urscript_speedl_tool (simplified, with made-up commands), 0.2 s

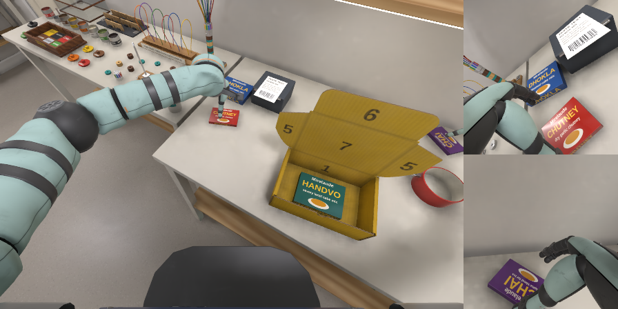R 699 484 379, -10 93 36, 97 1 24, 76, tips 13 -5 105, 17 84 105, 4 84 106. L -28 472 487, 0 100 0, -16 0 -99, 81, tips 12 13 102, 18 -91 103, 4 -92 104. Base. Head 0 52. Camera 551, 0 85 53, 100 0 0

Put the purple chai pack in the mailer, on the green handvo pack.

right: speedl(in_tool([-0.002, 0.010, 0.006, 0.00, 0.00, 0.00]), a=5)
right: rq_move(14)
right: set_thumb([0.000, 0.000, 0.000])
right: set_index([0.000, 0.000, 0.000])
right: set_middle([0.000, 0.000, 0.000])
left: speedl(in_tool([0.000, 0.000, 0.000, 0.00, 0.00, 0.00]), a=5)
left: rq_move(0)
left: set_thumb([0.000, 0.000, 0.000])
left: set_index([0.000, 0.000, 0.000])
left: set_middle([0.000, 0.000, 0.000])
set_base([0.000, 0.000, 0.00])
set_head([0.00, 0.00])
